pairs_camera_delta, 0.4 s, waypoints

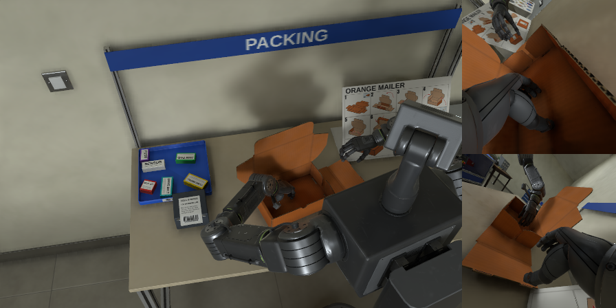R 453 20 1585, -32 65 69, -94 -11 -33, 56, tips 13 5 104, 18 74 106, 3 74 105, -11 74 102, -23 76 91. L 196 174 1564, 5 64 77, -82 47 -33, 57, tips 12 -4 105, 18 -74 106, 3 -73 105, -11 -75 102, -23 -76 91. Base. Camera 1327, -5 -65 -76

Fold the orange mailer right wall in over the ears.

R: position x=-7 y=+32 z=+32 rotation rx=-2.3 ry=-8.5 rz=+4.3 grip=+14 thumb thumb_x=+0 thumb_y=-7 thumb_z=+0 index index_x=+0 index_y=+7 index_z=+0 middle middle_x=+0 middle_y=+7 middle_z=+0 ring ring_x=+0 ring_y=+7 ring_z=+0 little little_x=+0 little_y=+5 little_z=-2 | L: position x=-1 y=+9 z=+9 rotation rx=-0.3 ry=+0.9 rz=-0.2 grip=-15 thumb thumb_x=+1 thumb_y=-13 thumb_z=+0 index index_x=+0 index_y=+5 index_z=+0 middle middle_x=+0 middle_y=+3 middle_z=+0 ring ring_x=+0 ring_y=+0 ring_z=+0 little little_x=+0 little_y=+0 little_z=+0 | base forward=+0 left=+0 turn_left=+0.0
